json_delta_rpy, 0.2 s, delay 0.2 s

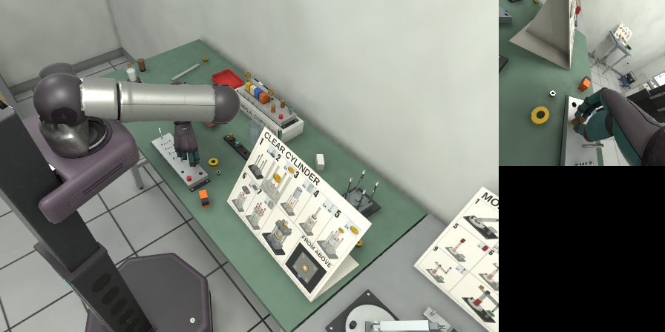R 379 -2 55, -4 -1 -100, -61 -79 3, 7, tips 16 35 125, 23 56 125, 6 57 125, -10 43 56, -22 42 51. Base. Camera -189 -688 1009, 52 40 -75, 61 -79 0

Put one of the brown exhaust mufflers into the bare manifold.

{"arm": {"position": {"x": -0.5, "y": -0.4, "z": 0.1}, "rotation": {"roll": 0.0, "pitch": 0.0, "yaw": -23.5}, "grip": 0.00}}
